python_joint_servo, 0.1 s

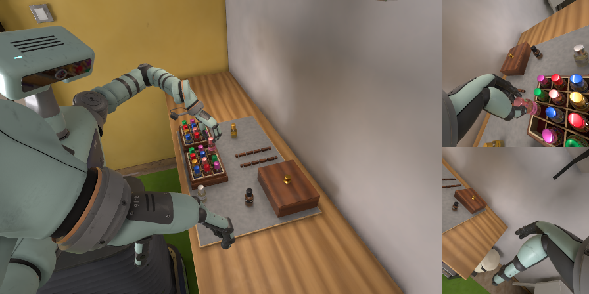R joints -36 101 101 109 150 -127 73, 336 -408 419, 0 0 -100, 100 0 0, 81, tips 13 -10 103, 18 89 104, 3 90 105. L joints 75 72 -55 127 91 -74 59, 475 139 144, 0 0 -100, -79 61 0, 16, tips 12 -25 104, 18 -54 105, 3 -53 105. Torso joints 184. Base. Camera 360 -557 685, 16 75 -64, 96 -27 -7
right.servo_j([-0.636, 1.763, 1.763, 1.894, 2.626, -2.208, 1.277])
right.gripper.move(0.081)
right.move_thumb(0.013, -0.010, 0.103)
right.move_index(0.018, 0.089, 0.104)
right.move_middle(0.003, 0.090, 0.105)
left.servo_j([1.313, 1.262, -0.959, 2.212, 1.580, -1.296, 1.026])
left.gripper.move(0.016)
left.move_thumb(0.012, -0.025, 0.104)
left.move_index(0.018, -0.054, 0.105)
left.move_middle(0.003, -0.053, 0.105)
torso.move(0.184)
base.move(0.000, 0.000, 0.000)

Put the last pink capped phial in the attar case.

right.servo_j([-0.635, 1.763, 1.764, 1.894, 2.626, -2.209, 1.278])
left.servo_j([1.315, 1.254, -0.964, 2.224, 1.568, -1.302, 1.050])
left.gripper.move(0.001)
left.move_thumb(0.013, -0.029, 0.104)
left.move_index(0.018, -0.052, 0.105)
left.move_middle(0.003, -0.052, 0.105)
